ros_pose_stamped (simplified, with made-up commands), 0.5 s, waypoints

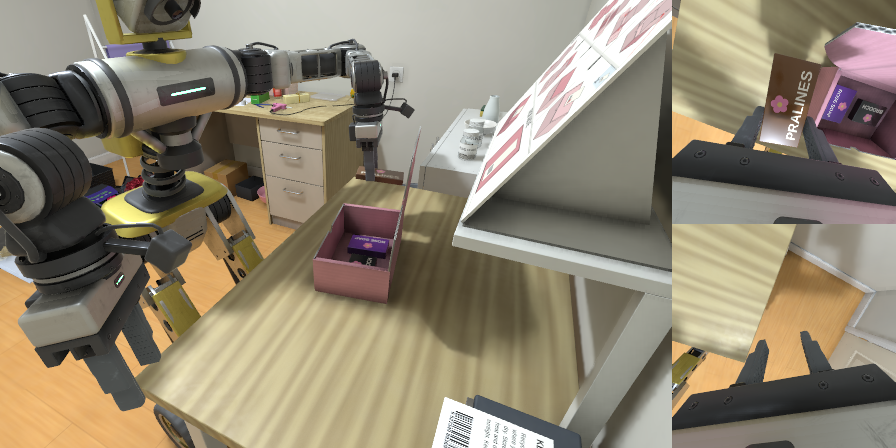R 435 -340 162, 18 0 -98, 70 -71 13, 45. L 348 284 136, 10 0 -99, 39 -92 4, 54. Base. Camera 729 -413 473, -49 70 -52, 82 57 -1
right_pose: {position: {x: 0.4352, y: -0.3404, z: 0.1619}, orientation: {x: 0.920, y: 0.382, z: 0.081, w: 0.034}}
right_gripper: {position: 0.0453}
left_pose: {position: {x: 0.3480, y: 0.2838, z: 0.1360}, orientation: {x: 0.979, y: 0.198, z: 0.051, w: 0.009}}
left_gripper: {position: 0.0539}
base: {forward: 0.0000, left: 0.0000, turn_left: 0.000}

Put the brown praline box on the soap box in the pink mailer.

right_pose: {position: {x: 0.4353, y: -0.3405, z: 0.1618}, orientation: {x: 0.920, y: 0.382, z: 0.081, w: 0.034}}
left_pose: {position: {x: 0.3782, y: 0.1716, z: 0.1141}, orientation: {x: 0.984, y: 0.158, z: 0.079, w: -0.006}}
left_gripper: {position: 0.0511}
base: {forward: -0.0002, left: 0.0000, turn_left: 0.000}
